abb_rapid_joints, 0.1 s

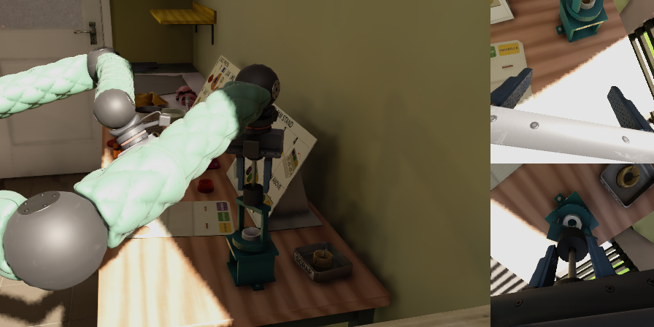R joints 108 55 -93 96 -79 100 165, 796 -370 215, 0 0 -100, 83 -55 0, 42. L joints 103 14 -89 113 -107 73 65, 641 -242 174, 43 -35 -83, -64 -77 -1, 107. Torso joints 478. Camera 407 -1232 637, 37 86 -37, 92 -38 3
T_ROB_R: MoveAbsJ [108.5,55.0,-93.4,95.9,-78.7,100.2,165.1], vmax, fine, tool0;
T_ROB_R: g_MoveTo 41.8;
T_ROB_L: MoveAbsJ [103.4,13.6,-88.5,113.4,-107.4,73.2,64.9], vmax, fine, tool0;
T_ROB_L: g_MoveTo 107.5;
Set_torso [477.6];

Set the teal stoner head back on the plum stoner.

T_ROB_R: MoveAbsJ [108.4,55.2,-93.3,96.1,-78.9,99.7,167.5], vmax, fine, tool0;
T_ROB_R: g_MoveTo 51.8;
